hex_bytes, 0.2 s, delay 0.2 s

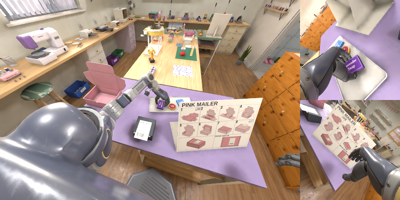R 471 418 32, -4 98 17, -27 -18 95, 60, tips 15 9 125, 21 84 126, 4 84 125, -13 85 121, -28 87 109. L 88 602 496, 0 100 0, -95 0 31, 48, tips 16 -13 124, 21 -76 126, 4 -76 125, -12 -76 122, -27 -90 109. Base. Head 32 48. Camera 1429, 0 75 67, 100 0 0

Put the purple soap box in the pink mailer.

8008008008008008005FF80080080080080080080080080080080080080080080080780076F800800800A7A800800800800800800800800800800800800800800800800800800800800
